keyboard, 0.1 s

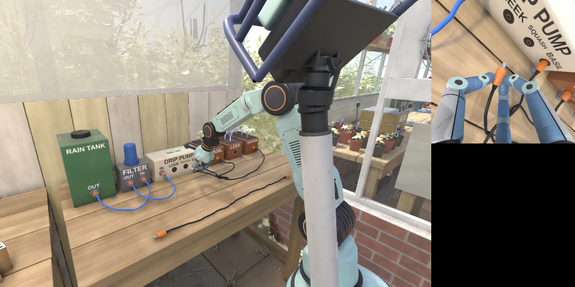R -81 455 966, -31 88 37, 62 -11 78, 7, tips 0 -24 145, 7 2 147, -2 2 145. Base. Camera 527, 0 32 95, 100 -1 0

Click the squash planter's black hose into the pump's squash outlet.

> a3 f3 w8 i1 e3 j1 z36 thumb 0 -2 2 index 2 0 4 middle -2 0 4
